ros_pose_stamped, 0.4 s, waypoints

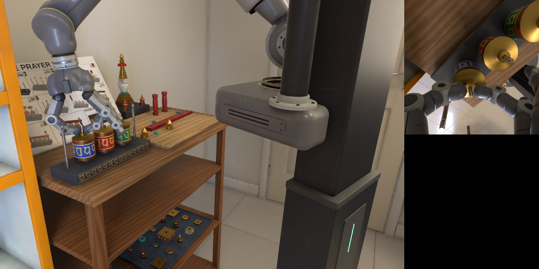R 418 397 116, -5 -10 -99, -45 -88 11, 9, tips 0 -19 158, 30 95 176, 0 13 160, -30 99 175. Base. Camera -381 669 396, 71 -62 -34, -65 -76 2
pose: {position: {x: 0.4178, y: 0.3974, z: 0.1161}, orientation: {x: 0.970, y: -0.234, z: -0.014, w: 0.056}}
gripper: {position: 0.0094}
thumb: {thumb_x: 0.0000, thumb_y: -0.0194, thumb_z: 0.1581}
index: {index_x: 0.0303, index_y: 0.0952, index_z: 0.1759}
middle: {middle_x: 0.0000, middle_y: 0.0132, middle_z: 0.1603}
ring: {ring_x: -0.0303, ring_y: 0.0995, ring_z: 0.1748}
base: {forward: 0.0000, left: 0.0000, turn_left: 0.000}

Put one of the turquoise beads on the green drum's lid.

pose: {position: {x: 0.4179, y: 0.3958, z: 0.1488}, orientation: {x: 0.972, y: -0.227, z: -0.013, w: 0.056}}
gripper: {position: 0.0261}
thumb: {thumb_x: 0.0000, thumb_y: -0.0258, thumb_z: 0.1582}
index: {index_x: 0.0303, index_y: 0.1132, index_z: 0.1659}
middle: {middle_x: 0.0000, middle_y: 0.0239, middle_z: 0.1603}
ring: {ring_x: -0.0303, ring_y: 0.1135, ring_z: 0.1658}
